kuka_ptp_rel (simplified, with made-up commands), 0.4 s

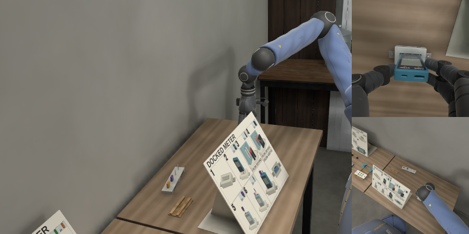R joints 151 37 -119 122 -74 44 81, 568 -179 114, 1 0 -100, 3 100 0, 50, tips 0 -36 176, 15 36 178, -15 37 178. Torso joints 356. Base. Camera 168 1326 894, 40 -82 -40, -91 -40 -10

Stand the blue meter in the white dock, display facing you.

PTP_REL {A1 -0.48, A2 0.15, A3 -0.66, A4 1.01, A5 1.33, A6 -1.13, A7 1.08}
GRIP(35.4)
SET_middle({middle_x 0.0, middle_y -1.2, middle_z -1.1})
